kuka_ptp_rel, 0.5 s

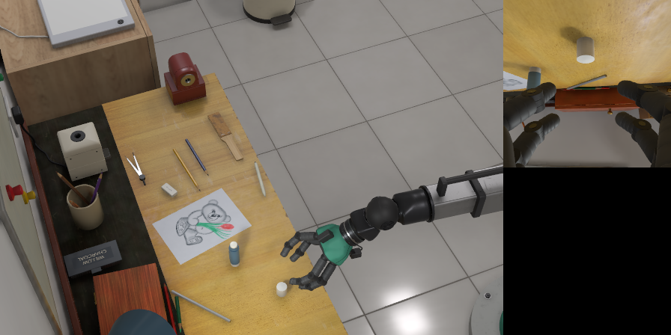R joints 53 83 83 0 -37 -90, 562 -667 97, 48 -63 -61, 79 61 0, 60, tips 18 -38 146, 18 38 147, -18 38 147, -18 -38 147. Torso joints 666. Camera 1468 -323 1644, -57 -28 -77, -41 91 -3

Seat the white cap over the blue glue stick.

GRIP(60.0)
SET_torso({t1 -37.8})
